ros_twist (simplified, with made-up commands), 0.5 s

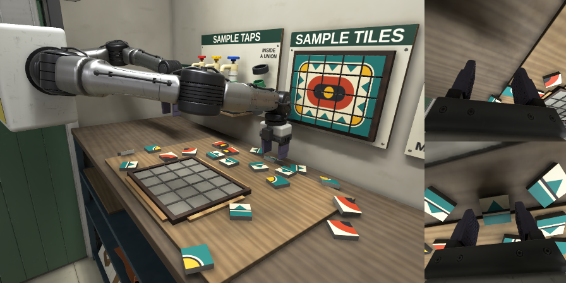R 555 -581 44, 9 -2 -100, -19 -98 0, 60. L 461 -133 124, 0 0 -100, 0 -100 0, 60. Base. Camera -188 -984 352, 69 65 -32, 69 -72 2

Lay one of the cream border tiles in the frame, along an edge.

right_twist: {linear: {x: 0.000, y: -0.001, z: -0.018}, angular: {x: 0.00, y: 0.00, z: 0.00}}
right_gripper: {position: 0.039}
left_twist: {linear: {x: 0.000, y: 0.000, z: 0.000}, angular: {x: 0.00, y: 0.00, z: 0.00}}
left_gripper: {position: 0.060}
cmd_vel: {linear: {x: 0.000, y: 0.000}, angular: {z: 0.000}}
